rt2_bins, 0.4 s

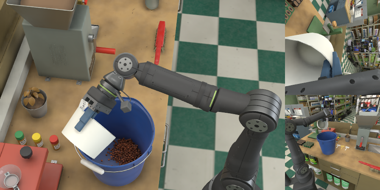R 352 425 1359, -16 88 -45, -8 44 89, 2. Camera -215 653 2401, 43 -35 -83, -61 -79 2

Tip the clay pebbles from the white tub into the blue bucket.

0 123 160 117 39 112 133 254
